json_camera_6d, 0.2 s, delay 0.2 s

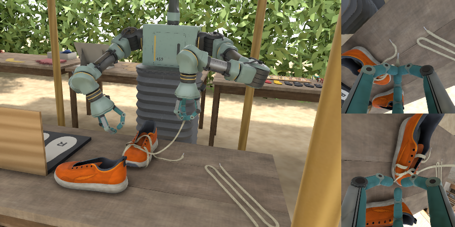R -215 69 1100, 44 84 32, 75 -15 -64, 18, tips 0 -20 133, 13 7 133, -14 7 133. L 59 22 1084, -4 95 32, 95 13 -28, 0, tips 0 6 134, 6 -4 134, -6 -4 134. Base. Camera 535, 5 -95 -32
{"right": {"position": [-0.215, 0.069, 1.100], "rotation": [0.490, -0.524, 0.697, 0.754, -0.146, -0.640], "gripper": 0.018, "thumb": [0.000, -0.020, 0.133], "index": [0.013, 0.007, 0.133], "middle": [-0.014, 0.007, 0.133]}, "left": {"position": [0.059, 0.022, 1.084], "rotation": [0.307, -0.294, 0.905, 0.951, 0.135, -0.279], "gripper": 0.000, "thumb": [0.000, 0.006, 0.134], "index": [0.006, -0.004, 0.134], "middle": [-0.006, -0.004, 0.134]}, "base": [0.000, 0.000, 0.000]}

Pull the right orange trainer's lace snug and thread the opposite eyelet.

{"right": {"position": [-0.222, 0.094, 1.086], "rotation": [0.562, -0.645, 0.519, 0.583, -0.137, -0.801], "gripper": 0.013, "thumb": [0.000, -0.015, 0.133], "index": [0.012, 0.007, 0.133], "middle": [-0.013, 0.007, 0.133]}, "left": {"position": [0.059, 0.022, 1.084], "rotation": [0.307, -0.294, 0.905, 0.951, 0.135, -0.279], "gripper": 0.000, "thumb": [0.000, 0.000, 0.129], "index": [-0.001, 0.001, 0.128], "middle": [0.001, 0.001, 0.128]}, "base": [0.000, 0.000, 0.000]}
